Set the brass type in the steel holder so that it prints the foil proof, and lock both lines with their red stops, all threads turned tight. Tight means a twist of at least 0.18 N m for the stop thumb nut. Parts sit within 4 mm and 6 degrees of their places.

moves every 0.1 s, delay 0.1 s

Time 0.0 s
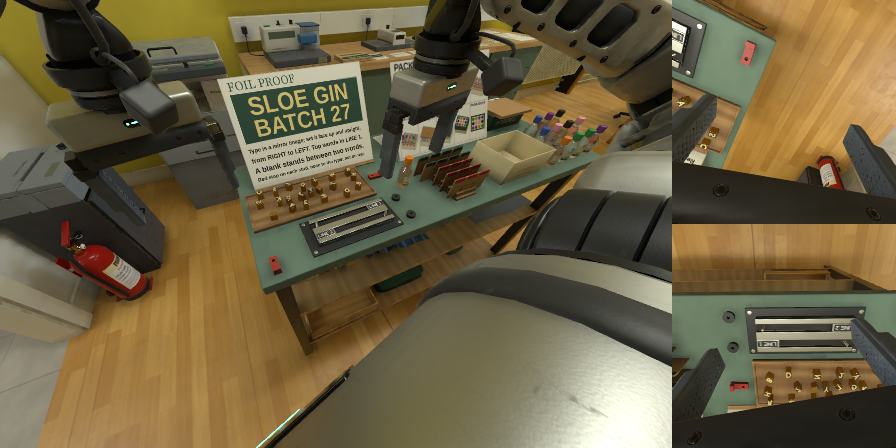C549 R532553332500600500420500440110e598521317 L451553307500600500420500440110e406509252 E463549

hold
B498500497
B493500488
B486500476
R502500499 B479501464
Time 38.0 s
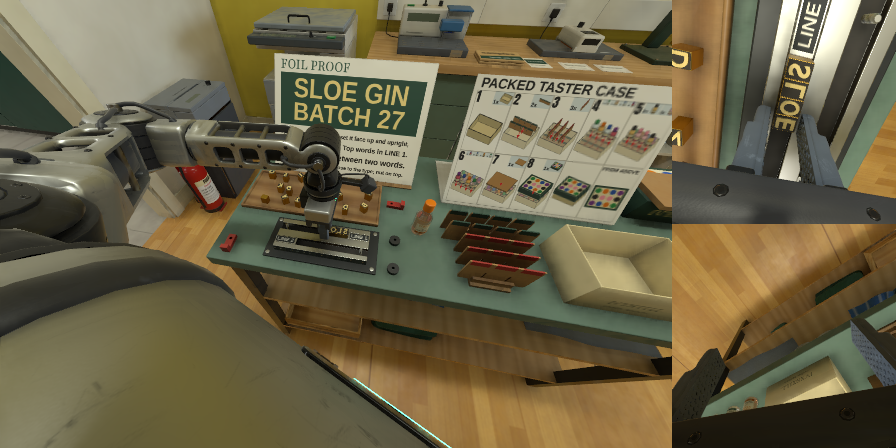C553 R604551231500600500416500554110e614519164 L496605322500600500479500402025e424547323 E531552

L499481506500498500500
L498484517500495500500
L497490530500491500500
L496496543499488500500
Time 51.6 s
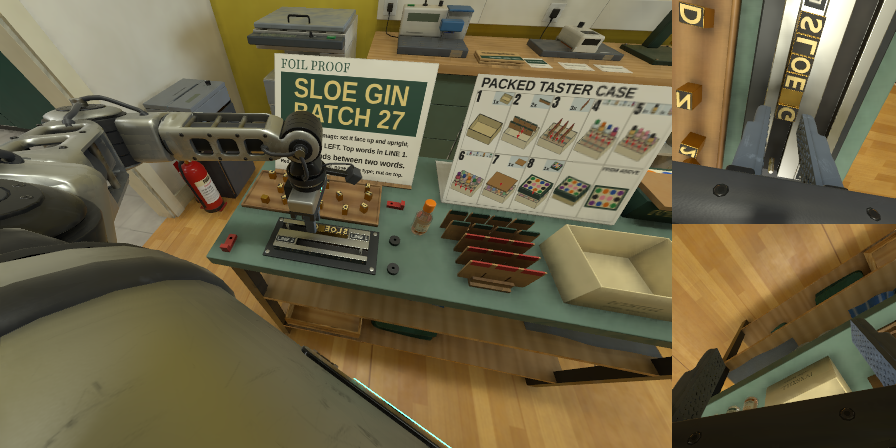C553 R604551231500600500416500554110e614519164 L489600325500600500480500402025e417543320 E531552

L487495546500478500500
L485499553500475500500
L485500555500473500500
L485501555501473500500
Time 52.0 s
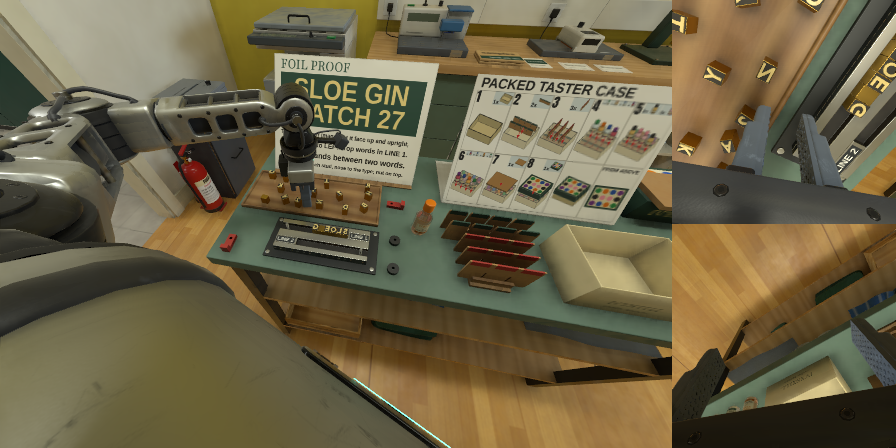C553 R604551231500600500416500554110e614519164 L484598343500600500511499401025e416541320 E531552

L485501555501473500500
L487504549500476500500
L489511538500482500500
L493512524501489501500
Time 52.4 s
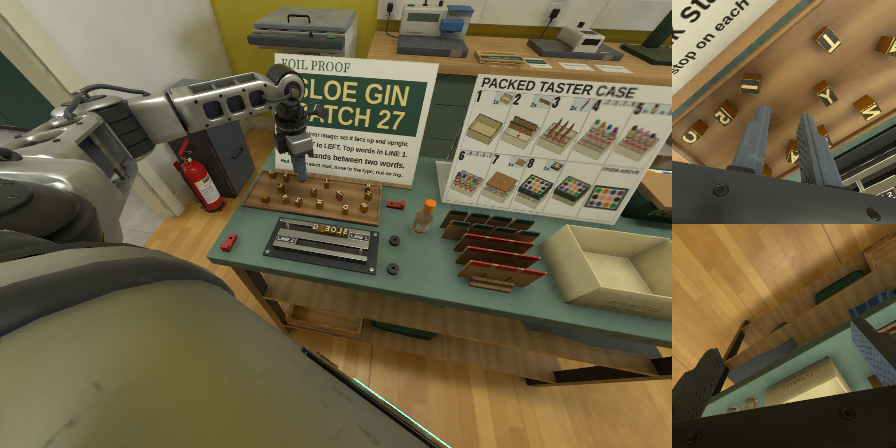C553 R604551231500600500416500554110e614519164 L478598367501600499549499413025e421542323 E531552

L497507510501495501500
hold
L501501500501500500500
hold
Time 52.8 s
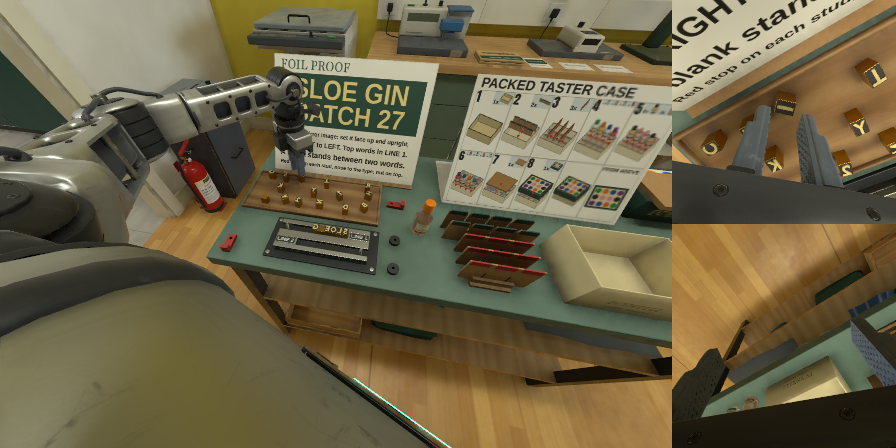C553 R604551231500600500416500554110e614519164 L476602373500600499558499419025e424543324 E531552

L500500500
L500502500
L500507500500501500500
L501512500e501500500
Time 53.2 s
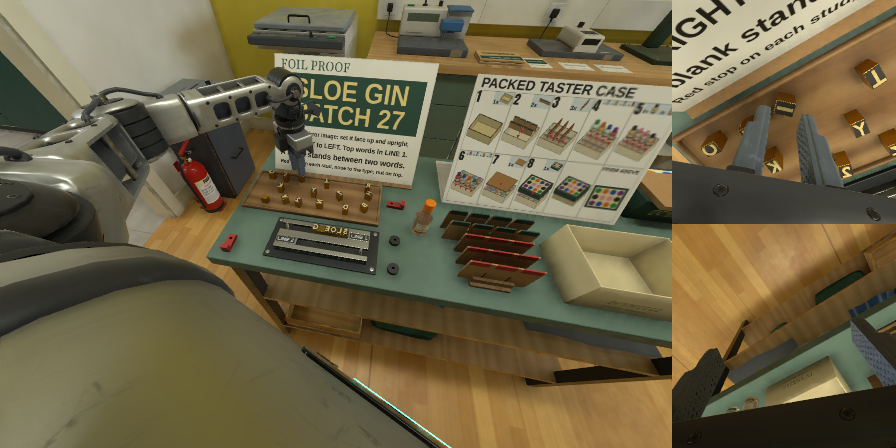C553 R604551231500600500416500554110e614519164 L477602373500600500558500419025e424544324 E531552

L501516500
L500513500
L500507500
hold
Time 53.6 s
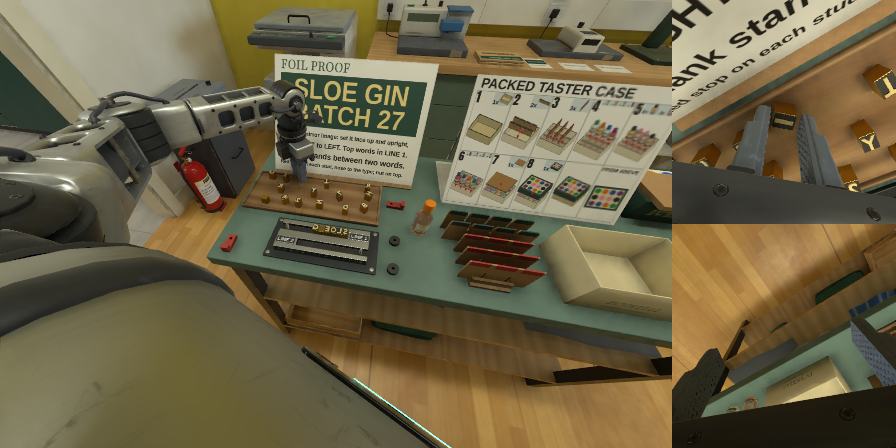C553 R604551232500600500416500554110e614519164 L477608373500600500557500418025e425545324 E531552

hold
hold
L500500500500500500490
hold
hold
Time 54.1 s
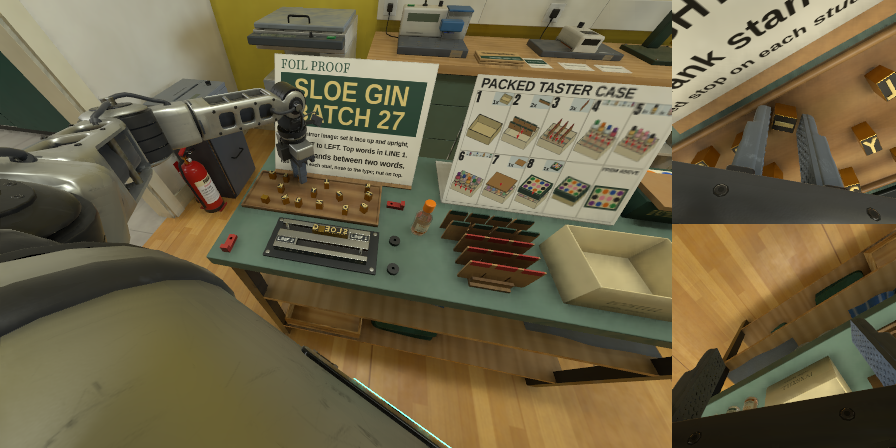C553 R604551231500600500416500554110e614519164 L477608373500600500557500418020e425545324 E531552

hold
L500491500
L500477500
L501471494500503500500
